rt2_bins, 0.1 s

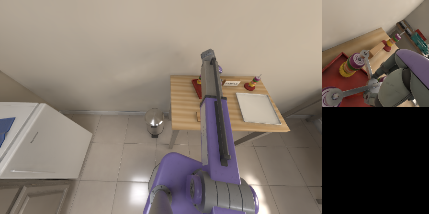R 815 67 147, -4 -4 -100, 54 -84 1, 8, tips 17 26 122, 17 66 123, 7 32 70, -8 28 65, -17 31 57. Base. Camera 20 196 810, 49 19 -85, 36 -93 0

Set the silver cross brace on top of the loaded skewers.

0 128 128 129 128 128 128 234 128 127 128 128 129 128 128 128 128 128 128 127 128 128 128 128 128 128
